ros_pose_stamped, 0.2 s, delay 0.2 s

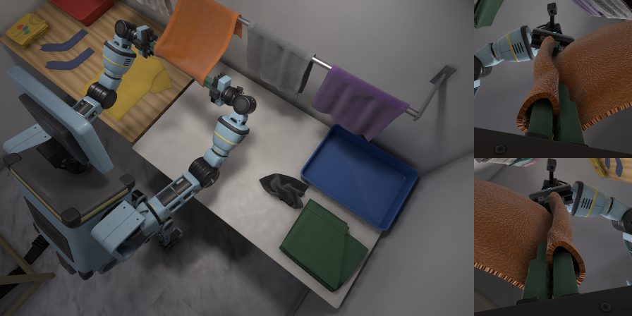R 657 -106 415, -2 100 0, -40 -1 -92, 4. L 658 95 416, 1 -100 0, 41 1 91, 4. Base. Camera 255 -642 1267, 25 25 -94, 61 -79 -5
right_pose: {position: {x: 0.6566, y: -0.1065, z: 0.4154}, orientation: {x: -0.695, y: 0.140, z: 0.151, w: 0.689}}
right_gripper: {position: 0.0036}
left_pose: {position: {x: 0.6576, y: 0.0954, z: 0.4162}, orientation: {x: 0.691, y: 0.152, z: -0.141, w: 0.693}}
left_gripper: {position: 0.0036}
base: {forward: 0.0000, left: 0.0000, turn_left: 0.000}

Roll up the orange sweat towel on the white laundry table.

right_pose: {position: {x: 0.6566, y: -0.1074, z: 0.4156}, orientation: {x: -0.706, y: -0.035, z: -0.023, w: 0.707}}
right_gripper: {position: 0.0057}
left_pose: {position: {x: 0.6576, y: 0.0952, z: 0.4161}, orientation: {x: 0.707, y: -0.021, z: 0.032, w: 0.706}}
left_gripper: {position: 0.0054}
